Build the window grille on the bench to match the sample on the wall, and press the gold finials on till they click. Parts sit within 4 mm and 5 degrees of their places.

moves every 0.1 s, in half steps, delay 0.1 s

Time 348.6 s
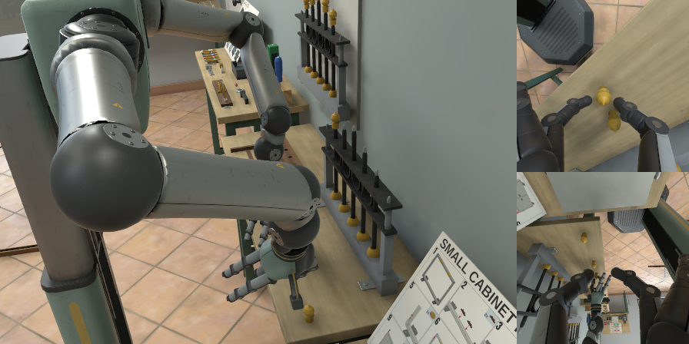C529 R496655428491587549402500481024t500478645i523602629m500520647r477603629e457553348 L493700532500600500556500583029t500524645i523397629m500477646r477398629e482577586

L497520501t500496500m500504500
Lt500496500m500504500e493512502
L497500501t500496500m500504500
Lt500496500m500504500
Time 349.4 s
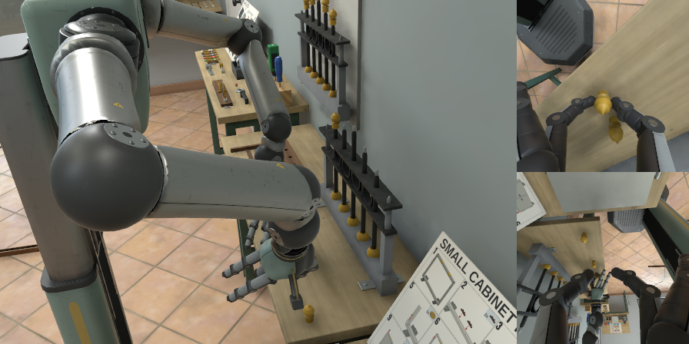C529 R496655428491587549402500481024t500478645i523602629m500520647r477603629e457553348 L493703532500600500556500583019t500520645i523398629m500482646r477398630e480580586

Lt500491497i500506505r500506505
Lt500491497i500506505r500506505
Li500506505r500507505
Li500507505r500507505
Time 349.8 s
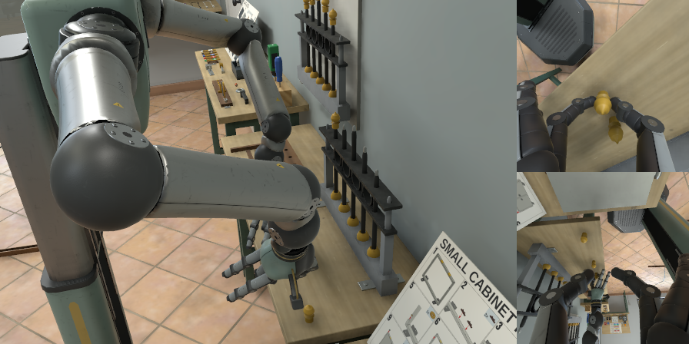C529 R496655428491587549402500481024t500478645i523602629m500520647r477603629e457553348 L492703532500600500556500583017t500518644i523405635m500483646r477405636e480580586

Li500506504r500507504
L499496502r500507504
L499478502i500504502r500507504
L499456502i500504502r500507504
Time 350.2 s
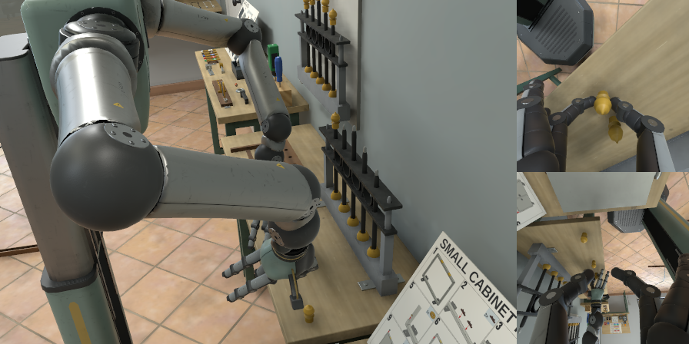C529 R496655428491587549402500481024t500478645i523602629m500520647r477603629e457553348 L493702532500600500556500583017t500518644i523412640m500483646r477414641e480580586

L510432503i500504502r500507504
L521416507i500505503
L532406510e512432516
L539404510
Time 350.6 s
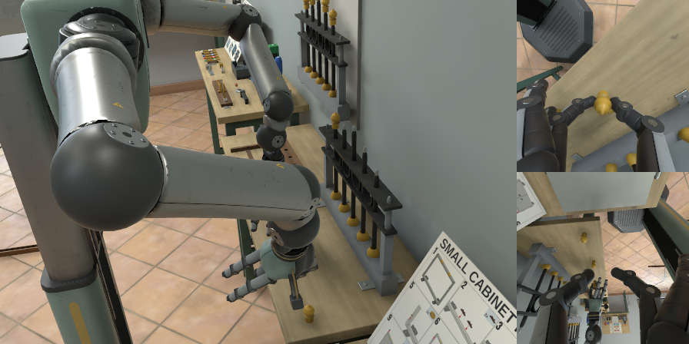C529 R496655428491587549402500481024t500478645i523602629m500520647r477603629e457553348 L496686533500600500556500583017t500518644i523417643m500483646r477421645e481571590

L541404511
L541404511
L538404512
L538404512e500434506
